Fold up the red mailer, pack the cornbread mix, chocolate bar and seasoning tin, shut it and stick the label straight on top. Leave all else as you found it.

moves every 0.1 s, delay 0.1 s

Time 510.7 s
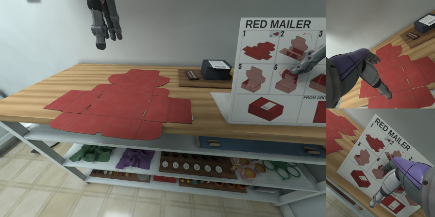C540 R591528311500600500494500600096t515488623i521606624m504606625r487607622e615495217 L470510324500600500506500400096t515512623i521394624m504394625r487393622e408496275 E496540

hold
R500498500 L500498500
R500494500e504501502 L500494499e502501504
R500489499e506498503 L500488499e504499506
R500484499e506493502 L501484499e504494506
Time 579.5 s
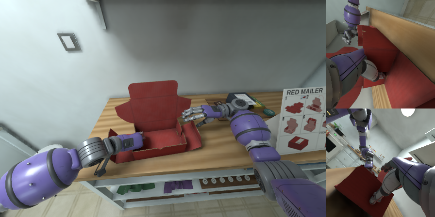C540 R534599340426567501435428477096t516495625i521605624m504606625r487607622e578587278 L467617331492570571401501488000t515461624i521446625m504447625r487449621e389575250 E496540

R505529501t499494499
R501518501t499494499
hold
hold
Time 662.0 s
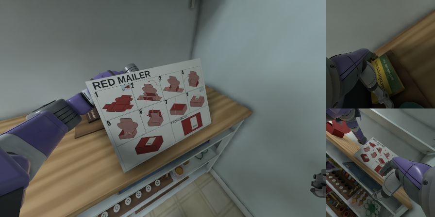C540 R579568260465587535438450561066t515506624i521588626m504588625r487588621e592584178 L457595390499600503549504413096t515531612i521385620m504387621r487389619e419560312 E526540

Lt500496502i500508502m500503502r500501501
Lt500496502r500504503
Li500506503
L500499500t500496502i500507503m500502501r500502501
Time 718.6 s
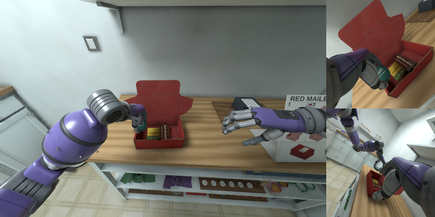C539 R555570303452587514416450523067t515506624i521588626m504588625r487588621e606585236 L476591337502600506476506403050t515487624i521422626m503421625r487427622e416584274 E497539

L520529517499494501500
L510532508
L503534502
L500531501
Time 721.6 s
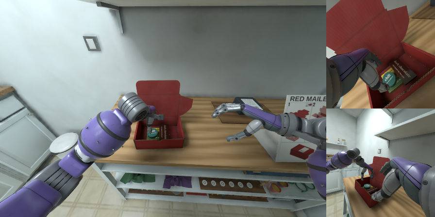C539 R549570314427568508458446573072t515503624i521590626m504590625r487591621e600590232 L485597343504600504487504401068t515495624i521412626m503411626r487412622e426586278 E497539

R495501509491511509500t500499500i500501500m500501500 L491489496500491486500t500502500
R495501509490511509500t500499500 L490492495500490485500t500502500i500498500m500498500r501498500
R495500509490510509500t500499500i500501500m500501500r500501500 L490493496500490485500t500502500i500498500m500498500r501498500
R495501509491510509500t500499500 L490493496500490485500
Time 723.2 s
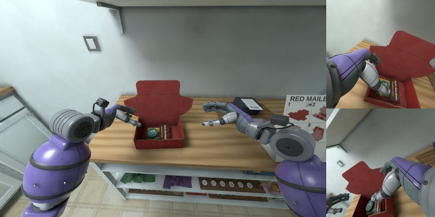C539 R540570330411533531531496595079t515500624i521594626m504594625r487594621e590599231 L468581337573561529545489411084t515503624i521404626m504404625r488404622e422602252 E497539

R494500508490510509500t500499500i500501500r500501500 L485490499501490485500t500502500i500499500m500498500r500498499
R494500508490510509500 L485490499500489484500t500501500m500499500
R494501508490510509500t500499500i500501500m500501500r500501500 L485490499500489484500t500501500i500499500m500498500r500498500
R494501508490511509500 L486491498500490484500t500501500m500499500
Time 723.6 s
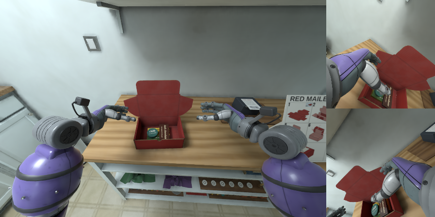C539 R537570334412526540545514588081t515499624i521595626m504595626r487595621e582603236 L462576337580543541554478419088t515505624i521402626m504402625r488402621e426605246 E497539

R494500508490511509500i500501500r500501500 L486490498501490485500t500502500i500498500m500498500r500498500
R493500508490510509500 L486491498501490485500e509505492
R494501508491509508500 L487491499500491486500e503503492
R496500505494506505500 L492495500500494491500e499501495
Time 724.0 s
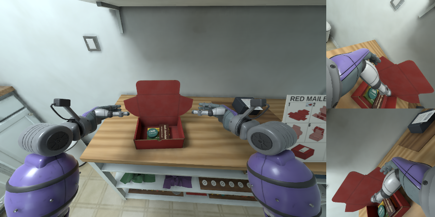C539 R535570338416520550554534577082t515498624i521596626m504595626r488596621e573606242 L456571337581525554559466427091t515507624i521400626m504400625r488399621e431608242 E497539

L497497500
R500501500
hold
hold
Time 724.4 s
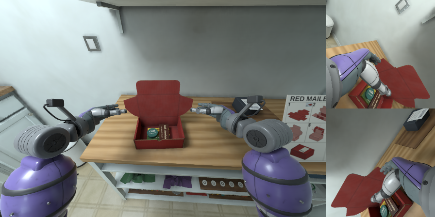C539 R534570339417520552556538574082t515498624i521596626m504595626r487596621e570607244 L455570337580520556560463429092t515507624i521400626m504400625r488399621e430608241 E497539

hold
Lt505497501i500497499
Lt531480501i501487495m500491499r500497500
Lt555451489i503474487m500479497r499485496
Lt554425469i505466479m500457484r497472489
Lt521414454i505470478m500461483r496465481
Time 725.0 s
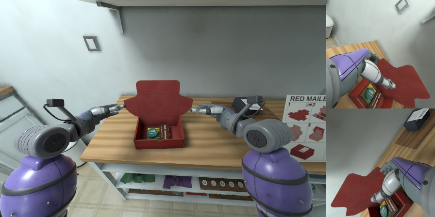C539 R534570339417520552556538574082t515498624i521596626m504595626r487596621e570607244 L455570337580521556560463429085t544490625i522388621m504391625r487395621e430608241 E497539

Lt492434460i503482484r496472481
Lt480463477m500489490
Lt485486492i500497496m500493493r499492493
Lt491494498
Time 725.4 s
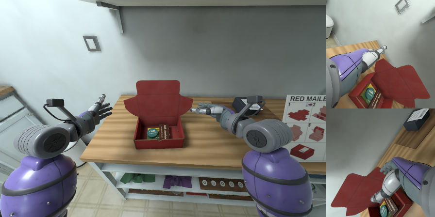C539 R534570339417520552556538574082t515498624i521596626m504595626r487596621e570607244 L455570337580521556560463429032t565403578i526360601m504352608r483359601e430608241 E497539

Rt505502501i500503499m500501500
Rt531519501i501516495m500510500r500504500
Rt554547488i503530487m500522498r499517497 Lt498499499i500501500r500499498
Rt553572469i505538478m501544486r497529492
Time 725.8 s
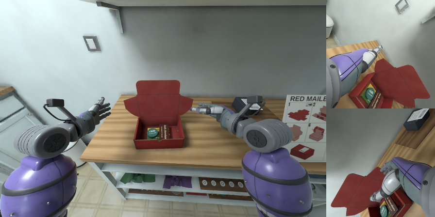C539 R534570339417520552556538574083t523501626i521600625m504598626r487597621e570607244 L455570337580521556560463429029t556397576i526359600m504347602r483355597e430608241 E497539

Rt522582454i505532476m501543482r496537484 Li500497496r500500499
Rt490566459i503520483m501533480r496527484 Li501495494r500501501
Ri501508492r498514489
Rt486513493i500502497m500507493r499508492
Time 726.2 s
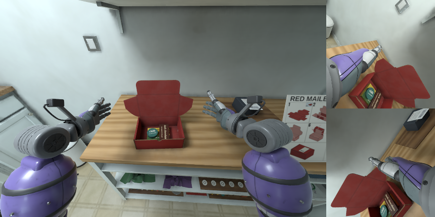C539 R534570339417520552556538574040t573588583i526641600m504646609r484635608e570607244 L455570337580521556560463429028t555396575i526360602m504347602r483355596e430608241 E497539

Rt492504499i500500499r499507494
R497500508 L502500508i500497496
R491500522t497502499r500502497 L507500522i500501500
R485501534r500501498 L512501535i500497496e501493526
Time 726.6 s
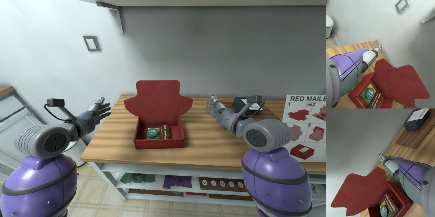C539 R534570340417520552556538574030t556603575i527643597m504653602r482645598e570607245 L455570338580521556560463429028t555396575i527359601m504347602r483355597e431608242 E497539

R482502539r500502497 L515502540e497490528
R482502536r500502497 L515503537e502491526
R482502532t501500500 L515503533e505492523
R487502522 L512502523e502494516
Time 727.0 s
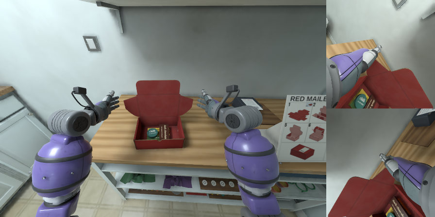C539 R527571355417520552555538574029t555604574i527643597m504653602r482643600e564605257 L461571353580521556559463429028t555396575i526359601m504347602r483355597e431604254 E497539

R494501510 L506501511i500501500e499497507
R498501502 Li500497496
R500500500t498500500
Rr500503497
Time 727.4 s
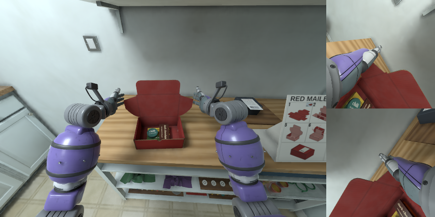C539 R523571361417520552555538574030t557604574i527643597m504653602r483642601e561603262 L464571359580521556560463429027t555396575i526361602m504347602r483355597e432602258 E497539

Rt500500501
Rt498501500r500503496
R497500497t499501500r500502497 L504500497i500501500
R491500493t500501500r500501499e505500497 L510500493i501497496
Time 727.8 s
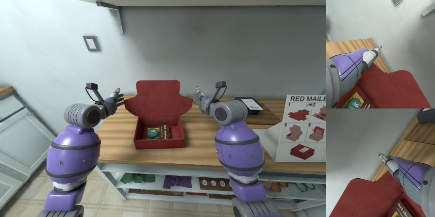C539 R524571361417520552556538574030t557603574i527643597m504653602r483645598e561603262 L464571359580521556560463429028t555396575i526359600m504347602r483355597e432602258 E497539

R488500490t501500500r500499500e508500496 L512501490i501497496
R489500487r500499501e504502494 L511501487e501504492
R492500485t499500500 L509501486e491502491
R492500484 L507499485e489501491
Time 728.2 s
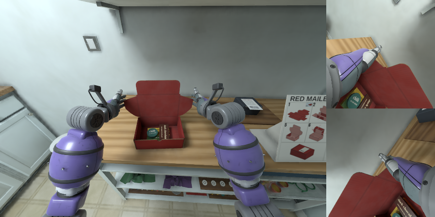C539 R520571357417520552556537574030t558603574i527643597m504653602r483645597e562604260 L468572356580521557560463429028t555396575i527360601m504347602r483355597e433604256 E497539

R492500484t498500500 L508500485e495502491
R492500484r499496504 L509500485500501499500r499503504
R491500484 L511500485r499503504
R489499485m500498502 L512500485m501502503r499504505
